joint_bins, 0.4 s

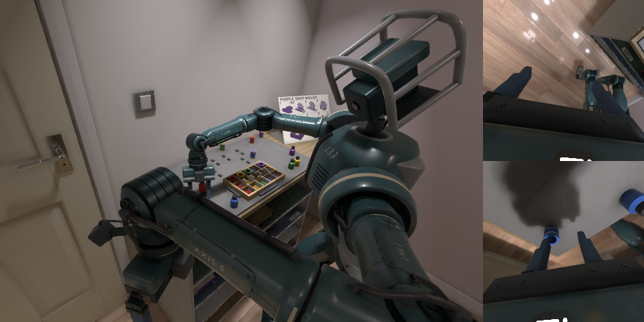R joints 89 8 -98 64 -71 76 -68, 510 34 84, -16 25 -96, -86 -51 1, 50. L joints -8 108 17 103 109 -93 17, 375 450 246, 0 0 -100, 0 -100 0, 110. Torso joints 356. Base. Camera 221 643 650, 20 -84 -51, -96 -28 8

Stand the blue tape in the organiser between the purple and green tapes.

118 100 132 86 131 129 113 116 128 128 128 128 128 128 128 255 128 128 128 128
